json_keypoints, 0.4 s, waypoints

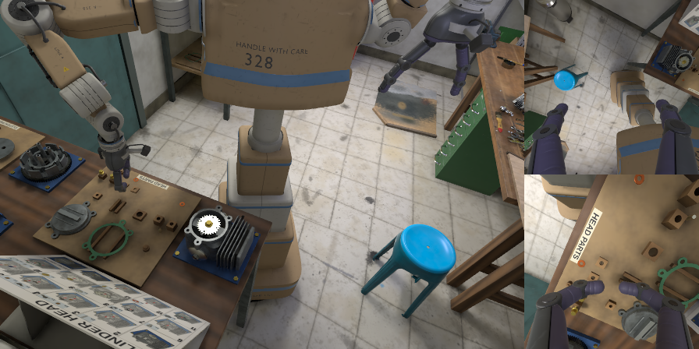R 227 -430 63, 0 0 -100, 100 3 0, 18, tips 0 -18 130, 0 17 131. L 344 219 485, 0 0 -100, 0 -100 0, 126, tips 0 75 146, 0 -74 147. Base. Camera 841 -165 790, -66 14 -74, 9 99 10
{"right": {"points": [226.8, -430.3, 182.7, 207.8, -430.5, 62.6, 246.1, -429.6, 62.7], "thumb": [0.0, -17.7, 129.9], "index": [0.0, 17.3, 130.7]}, "left": {"points": [344.7, 219.2, 605.5, 344.4, 146.2, 485.4, 344.4, 292.3, 485.6], "thumb": [0.0, 74.5, 146.0], "index": [0.0, -74.1, 146.5]}, "base": [0.0, 0.0, 0.000]}

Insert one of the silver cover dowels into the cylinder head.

{"right": {"points": [201.6, -468.0, 158.6, 182.8, -466.6, 38.6, 220.8, -470.5, 38.6], "thumb": [0.0, -18.1, 129.9], "index": [0.0, 17.7, 130.7]}, "left": {"points": [344.9, 219.2, 605.3, 344.4, 146.4, 485.2, 344.5, 292.5, 485.5]}}
